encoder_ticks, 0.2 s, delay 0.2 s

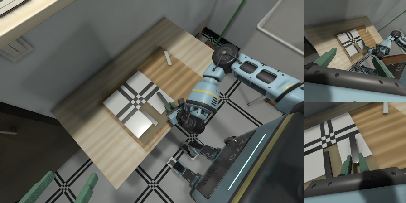R joints 81 19 -113 122 20 -103 -57, 387 -83 74, 72 -16 -67, -21 -98 0, 21. L joints 13 109 16 113 -37 59 -18, 389 314 456, 38 -64 -67, -70 -67 25, 110. Torso joints 510. Base. Camera 294 136 806, 23 -23 -95, -73 -68 -1
2975,2265,763,3438,2275,873,1396,21,2199,3293,2227,3339,1629,2720,1844,110,510,0,0,2048

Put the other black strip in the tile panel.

2969,2183,745,3403,2247,921,1352,13,2199,3293,2227,3339,1629,2720,1845,110,510,0,0,2048
